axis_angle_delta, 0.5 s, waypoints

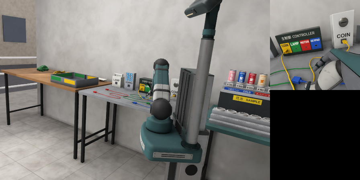R 24 -768 851, 48 -63 -61, -78 -62 2, 20, tips 15 22 124, 15 72 125, 6 43 74. Base. Camera 277 1010 1293, -7 -97 -22, -99 5 9

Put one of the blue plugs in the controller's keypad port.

position: 3.3 -4.8 -2.8; rotation: -0.26 -0.80 0.54 2.8; thumb: 0.0 0.0 0.0; index: 0.0 0.0 0.0; middle: 0.0 0.0 0.0
base: 0.0 0.0 0.0
